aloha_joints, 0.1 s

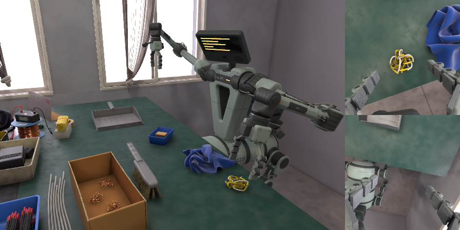R joints 165 72 -128 110 122 -115 38, 370 -370 1020, 0 0 -100, 0 -100 0, 116. L joints -35 77 54 102 85 -96 -8, 434 561 819, 25 -4 -97, -17 -99 0, 116. Torso joints 237. Camera 928 1109 1244, -39 -86 -32, -91 41 0
[-0.602, 1.350, 0.948, 1.775, 1.487, -1.676, -0.137, 1.00, 2.882, 1.260, -2.234, 1.925, 2.127, -2.012, 0.663, 1.00, 0.237]

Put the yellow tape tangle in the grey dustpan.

[-0.615, 1.347, 0.892, 1.766, 1.473, -1.608, -0.144, 0.90, 2.882, 1.261, -2.234, 1.925, 2.127, -2.012, 0.663, 1.00, 0.237]
